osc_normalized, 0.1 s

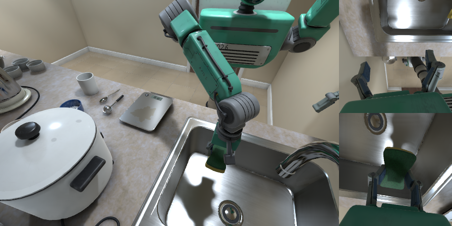R 607 -60 920, -2 0 -100, -19 -98 0, 41. L 530 231 1103, 0 0 -100, 0 -100 0, 116. Base. Camera 913 -164 1394, -70 -15 -70, -21 98 -1

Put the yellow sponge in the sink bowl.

[0.004, 0.006, -0.146, -0.003, 0.000, 0.000, 0.32, 0.000, 0.000, 0.000, 0.000, 0.000, 0.000, -1.00, 0.000, 0.000, 0.000]
